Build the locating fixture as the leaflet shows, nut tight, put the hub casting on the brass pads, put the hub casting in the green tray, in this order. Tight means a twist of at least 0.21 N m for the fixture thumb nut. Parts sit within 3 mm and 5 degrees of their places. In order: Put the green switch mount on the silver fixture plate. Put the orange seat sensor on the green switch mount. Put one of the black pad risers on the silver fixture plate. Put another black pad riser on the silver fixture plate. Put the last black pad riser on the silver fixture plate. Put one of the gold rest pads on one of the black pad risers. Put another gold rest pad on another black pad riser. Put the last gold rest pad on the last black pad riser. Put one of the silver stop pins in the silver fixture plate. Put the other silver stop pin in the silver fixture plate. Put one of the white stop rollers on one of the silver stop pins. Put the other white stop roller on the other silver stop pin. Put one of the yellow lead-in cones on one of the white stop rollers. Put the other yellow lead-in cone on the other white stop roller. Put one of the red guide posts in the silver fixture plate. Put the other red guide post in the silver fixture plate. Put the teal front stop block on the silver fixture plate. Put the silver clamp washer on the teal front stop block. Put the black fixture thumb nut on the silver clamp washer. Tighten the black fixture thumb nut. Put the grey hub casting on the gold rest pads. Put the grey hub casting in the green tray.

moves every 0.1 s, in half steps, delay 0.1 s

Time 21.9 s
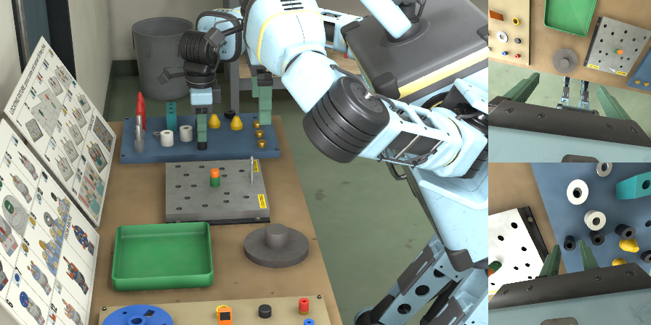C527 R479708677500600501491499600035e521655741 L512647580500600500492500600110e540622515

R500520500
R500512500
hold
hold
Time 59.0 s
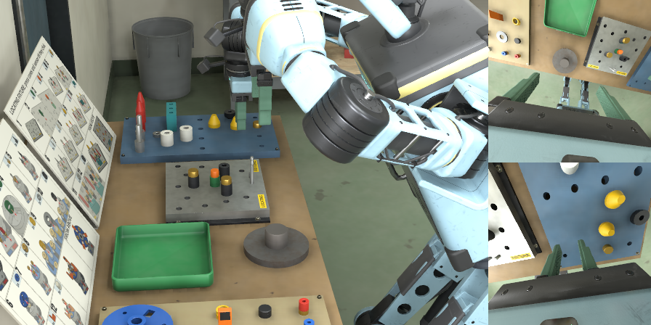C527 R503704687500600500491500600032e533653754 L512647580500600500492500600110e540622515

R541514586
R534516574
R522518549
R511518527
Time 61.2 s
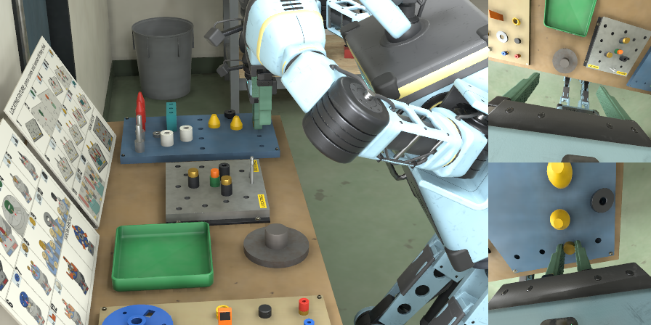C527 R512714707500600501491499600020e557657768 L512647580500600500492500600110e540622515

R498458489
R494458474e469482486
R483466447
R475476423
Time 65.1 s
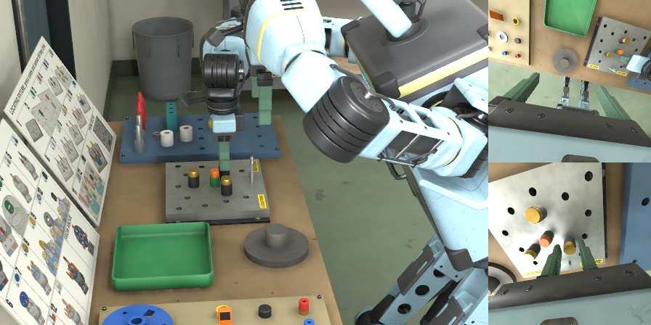C527 R493707640501600501491499600032e507653715 L512647580500600500492500600110e540622515

R500478500
R495466504
R478462514
R459466528
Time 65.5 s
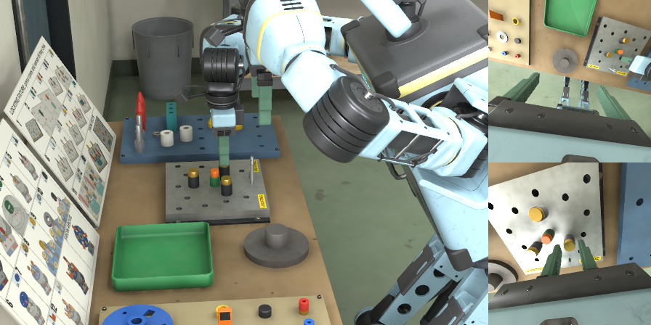C527 R492703641501600501491499600032e507651715 L512647580500600500492500600110e540622515

R437476542
R423484552
R420488554
R420490554e507490514
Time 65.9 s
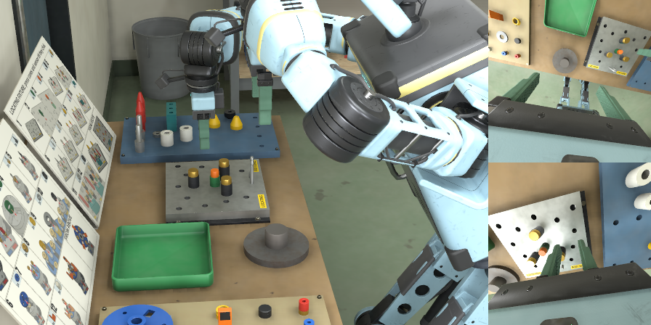C527 R480697649501600501491499600032e509649719 L512647580500600500492500600110e540622515

R420490554499500502500
R418490556
R418490556
R421492552
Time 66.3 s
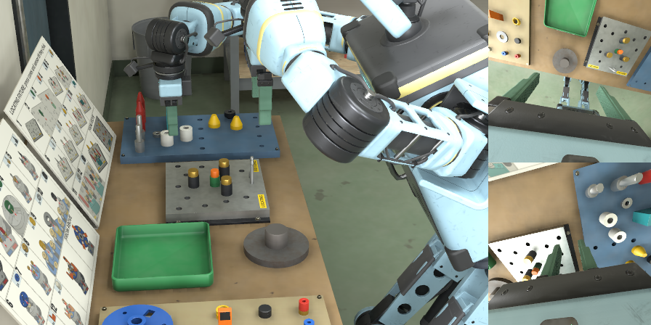C527 R462695661501600500491500600032e509648720 L512647580500600500492500600110e540622515

R426494549
R437500542
R456508528
R475514515
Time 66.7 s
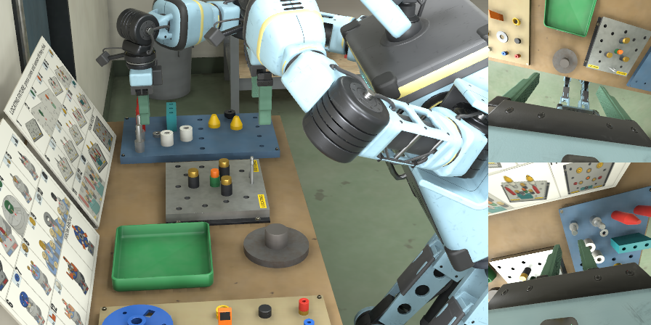C527 R446694672502600500491500600032e508648715 L512647580500600500492500600110e540622515

R491508506
R499502502
R500500500
hold
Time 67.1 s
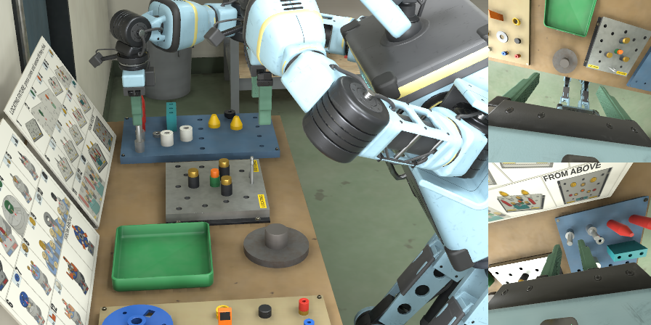C527 R443695674501600500491500600032e507648714 L512647580500600500492500600110e540622515

hold
R500516500501498503500
R500534500502498504500
R499554502
R500562500
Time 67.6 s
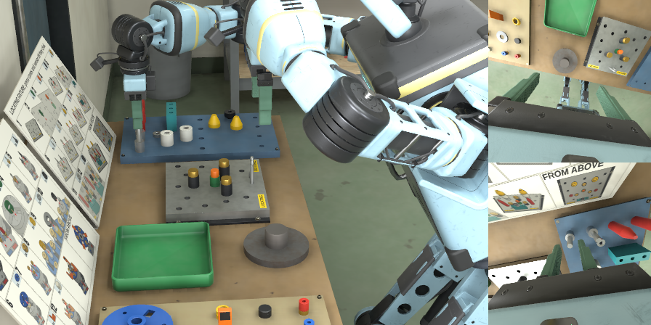C527 R443699674499600501490499600032e507650715 L512647580500600500492500600110e540622515

R500560500
R500544500
R500528500
R500514500
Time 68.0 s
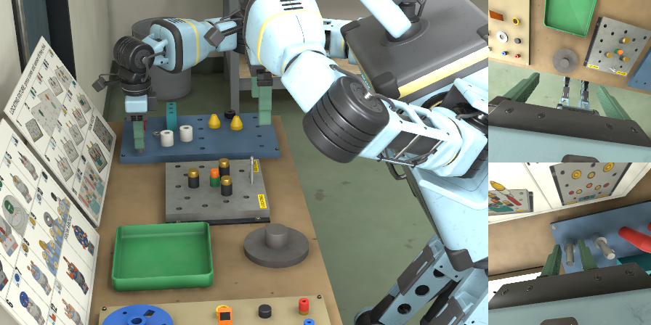C527 R443711674499600502490498600032e507656715 L511647580500600500492500600110e540622515

R500506500
hold
R500500500500502500468
hold
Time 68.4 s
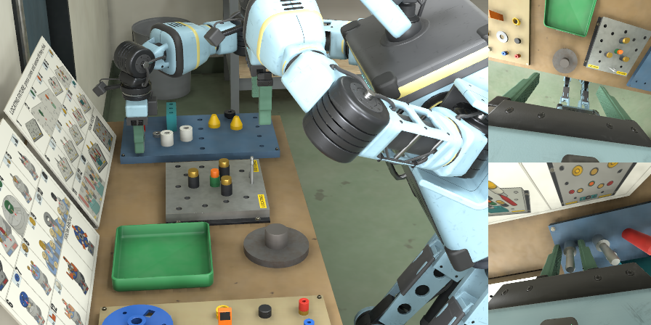C527 R443713674499600502490498600032e507657715 L512647580500600500492500600110e540622515

R500500500500500500500
hold
R500498500
R500484500
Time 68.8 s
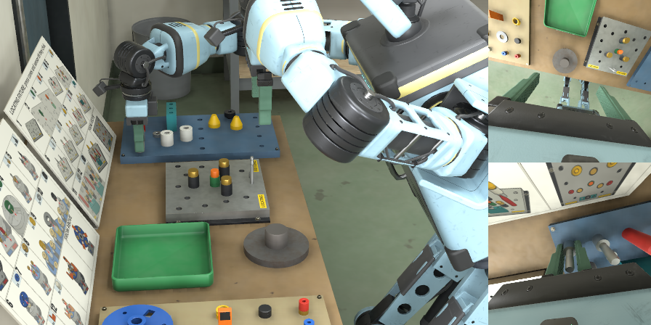C527 R443713674499600502491498600021e507657715 L512647580500600500492500600110e540622515

R501466498
R503452495
R508450484
R521460459
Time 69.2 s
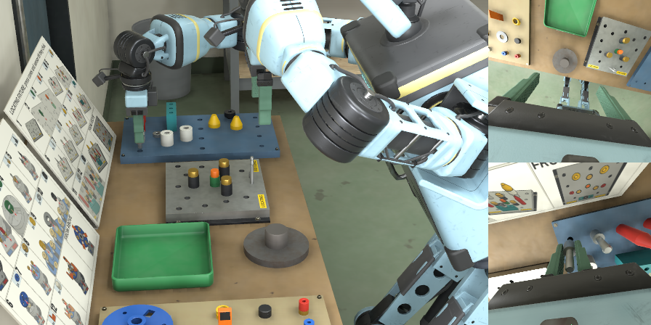C527 R444705673499600501491498600021e507654716 L512647580500600500492500600110e540622515

R536476433
R545486417
R548490412499500497500
R548494409
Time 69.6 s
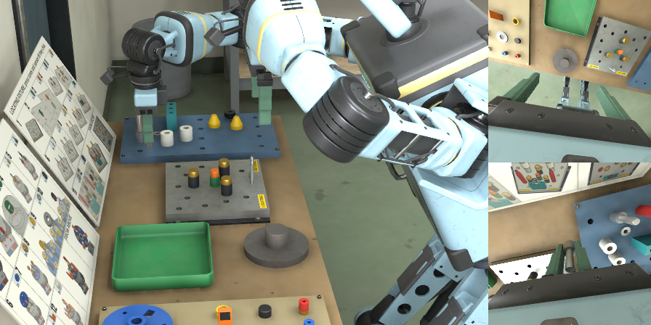C527 R452700658499600502491498600021e507651712 L512647580500600500492500600110e540622515

R548494409498500499500e490492457
R550494408498500499500e493490457
R549494410e493492449
R548494412
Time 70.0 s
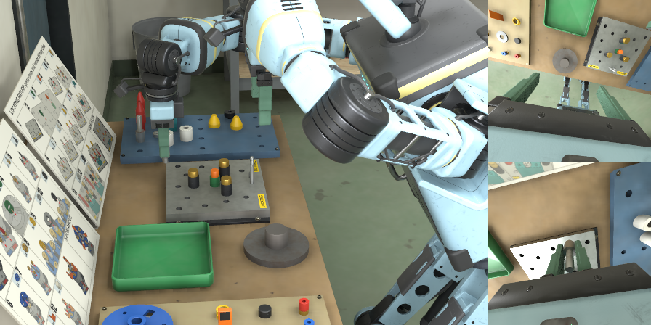C527 R462699638500600501491499600021e505650703 L512647580500600500492500600110e540622515

R545500417
R542514424
R534526436
R522532457
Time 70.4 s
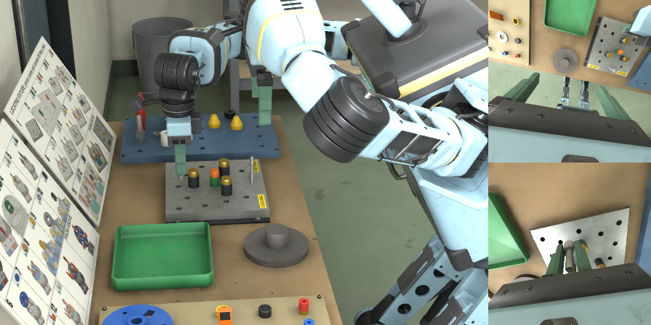C527 R472701621500600501491499600021e504650691 L512647580500600500492500600110e540622515

R512528479
R505516493
R501504498
R500500500
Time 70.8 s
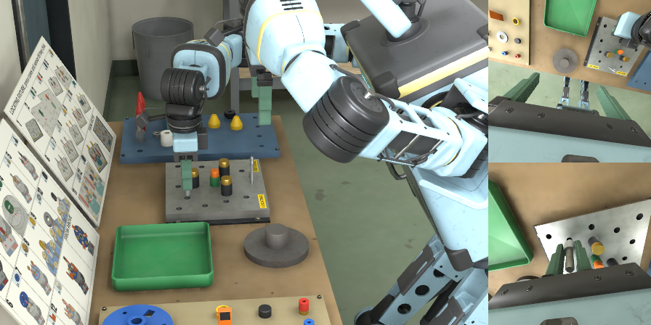C527 R474706617500600501491499600021e504653687 L512647580500600500492500600110e540622515

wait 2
R500502500
R498506499
R498510499
R500510500
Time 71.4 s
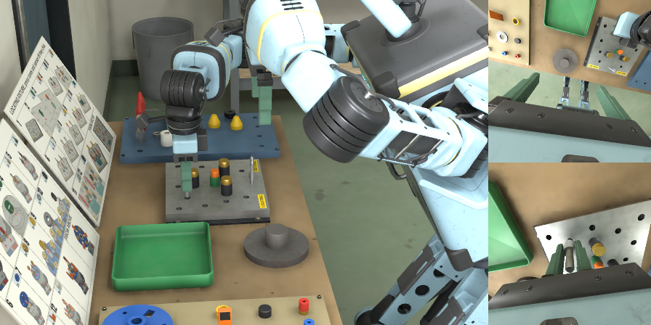C527 R474707616500600501491499600021e504653686 L512647580500600500492500600110e540622515

R500510500
R500510500
R500510500
R500510500
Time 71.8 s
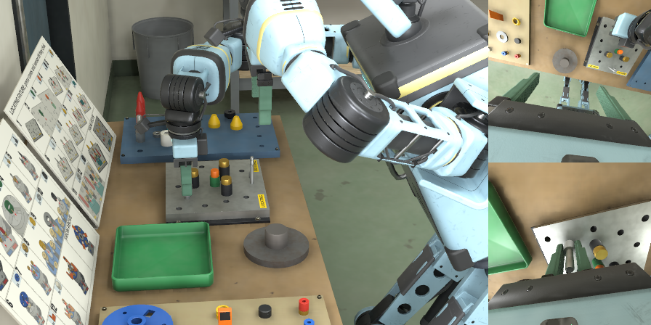C527 R474709616500600501491499600021e504654686 L512647580500600500492500600110e540622515

R500510500
R500510500
R500508500
hold
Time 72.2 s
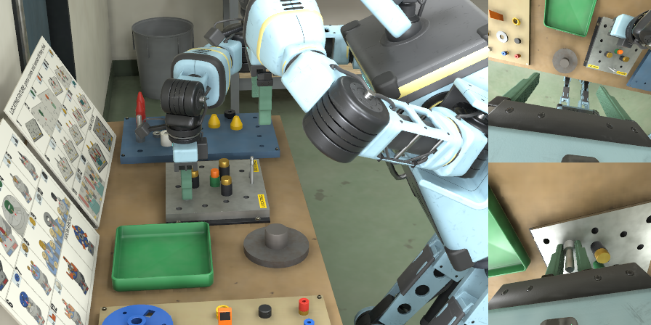C527 R474711616500600501491499600021e504656686 L512647580500600500492500600110e540622515

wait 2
R500502500
R500502500499500497514
R500502500499500497511
R500500500500500500500
hold
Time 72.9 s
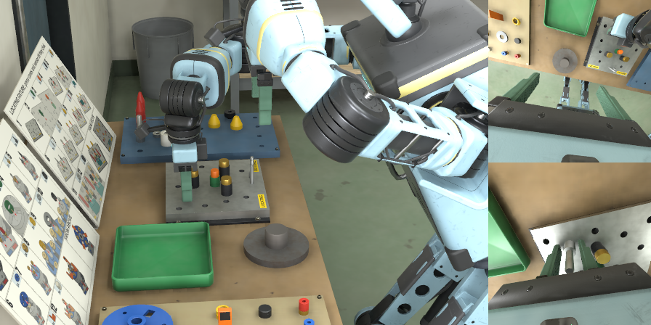C527 R474712616501600501491500600035e504656686 L512647580500600500492500600110e540622515

R500496500
R500480500
R500458500
R500432500
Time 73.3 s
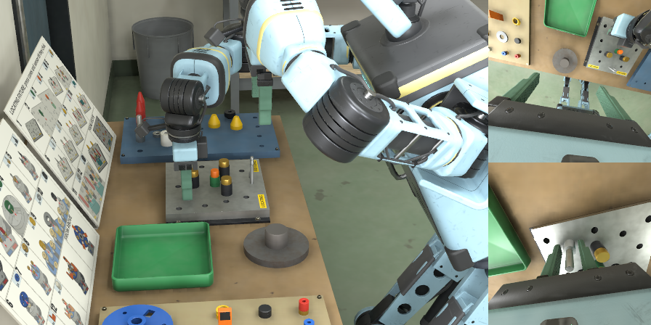C527 R474710616501600501491499600032e504655686 L512647580500600500492500600110e540622515

R501420503
R494430515
R485452533
R470476562
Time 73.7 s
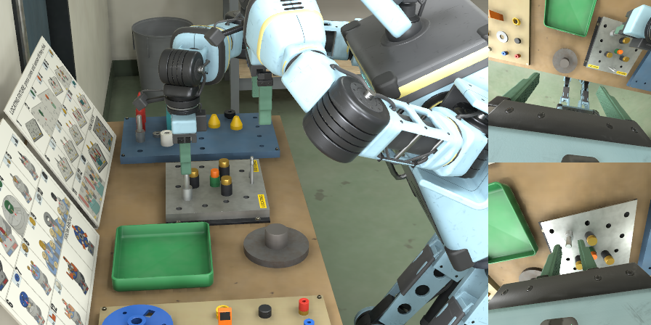C527 R473695618500600501491500600032e504647687 L512647580500600500492500600110e540622515

R460490587
R457498599
R456500600500500500503
R454502599
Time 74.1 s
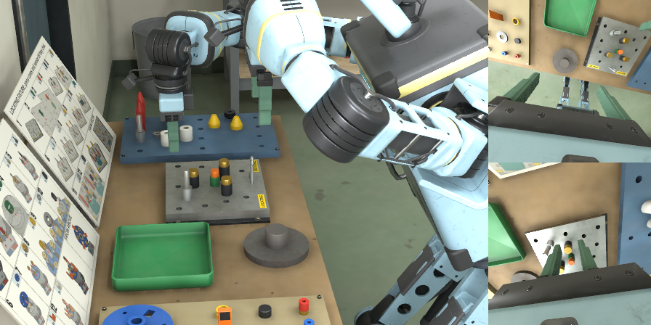C527 R466691635501600500491500600032e505646699 L512647580500600500492500600110e540622515

R454502599502500501500
R456504600
R456504600501500503500
R456502600e512494542
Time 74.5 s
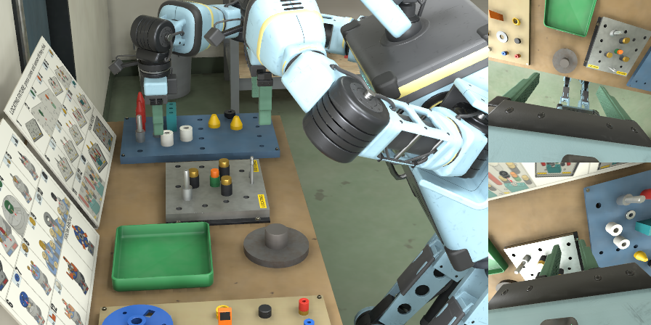C527 R456692656500600501491499600035e507647712 L512647580500600500492500600110e540622515

R454502599502500501500
R456504596
R461510585
R473514561
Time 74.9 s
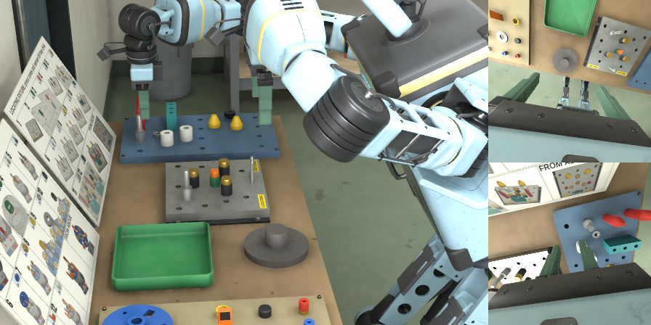C527 R446693678500600501491499600035e509647720 L512647580500600500492500600110e540622515

R484518535
R492512516
hold
hold
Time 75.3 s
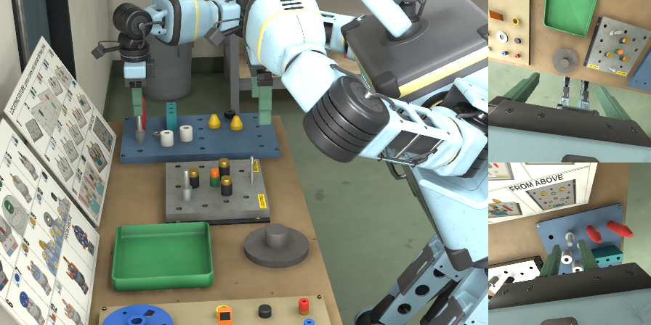C527 R442695687500600501491499600035e510649721 L512647580500600500492500600110e540622515

hold
hold
R503516499
R503534499
R502552501
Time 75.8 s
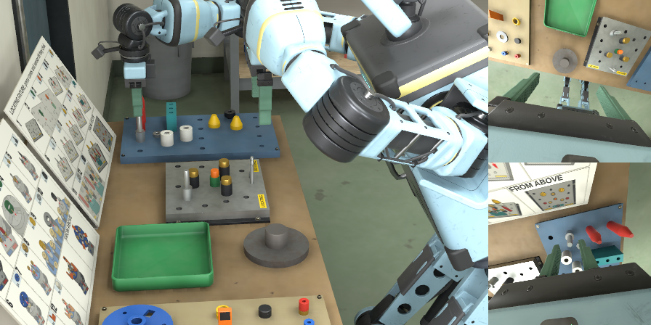C527 R442697687500600501491499600035e510649722 L512647580500600500492500600110e540622515

R500560500
R500558500
R500544500
R500528500
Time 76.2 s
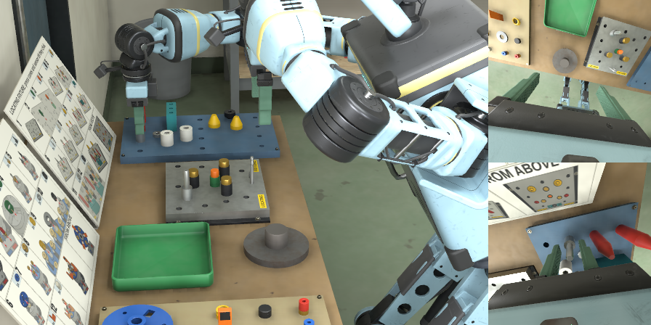C527 R442709687500600501491499600035e510655723 L512647580500600500492500600110e540622515

R500516500
hold
hold
R500500500500500500465
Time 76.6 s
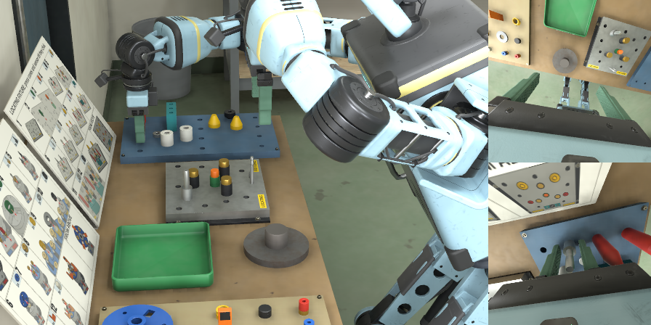C527 R442713687500600502491498600035e510657723 L512647580500600500492500600110e540622515

hold
hold
hold
R498496499
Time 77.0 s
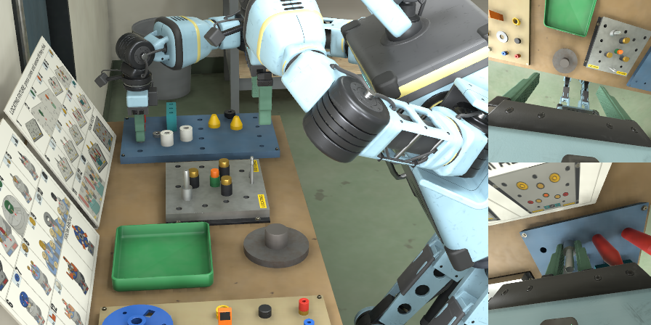C527 R442713687500600501491498600021e510657723 L512647580500600500492500600110e540622515

R500484500
R501468498
R505458493
R510456485
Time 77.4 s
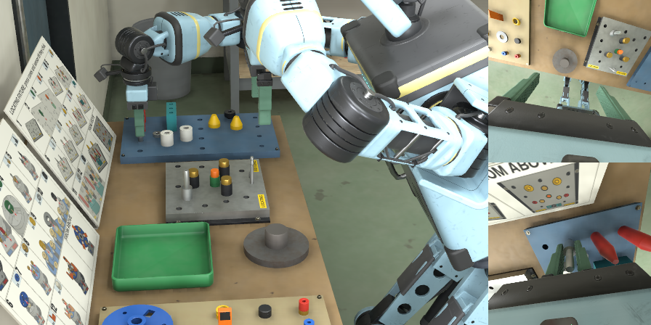C527 R442708687500600501491499600021e510655723 L511647580500600500492500600110e540622515

R523466463
R539480439
R549492425
R552498420
